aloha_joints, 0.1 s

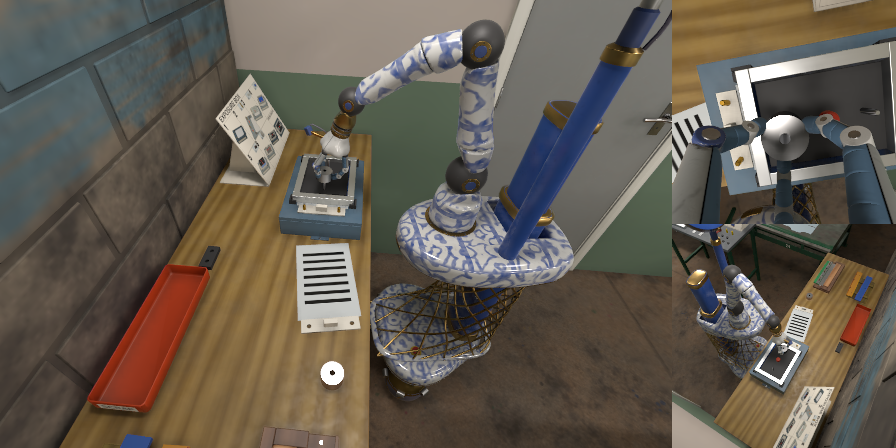R joints 7 5 -13 122 3 36 117, 456 -134 1002, 27 -9 -96, -73 -67 -15, 44, tips 0 -29 145, 27 15 146, -26 15 145. Torso joints 519. Base. Camera 499 760 1612, -7 -73 -68, -100 6 3
[0.118, 0.094, -0.224, 2.133, 0.053, 0.627, 2.042, 0.31, 0.000, -0.029, 0.145, 0.027, 0.015, 0.146, -0.026, 0.015, 0.145, 0.519, 0.000, 0.000, 0.000]

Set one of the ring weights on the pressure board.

[0.117, 0.096, -0.225, 2.138, 0.047, 0.623, 2.046, 0.21, 0.000, -0.008, 0.136, 0.000, -0.001, 0.132, 0.000, 0.000, 0.132, 0.519, 0.000, 0.000, 0.000]
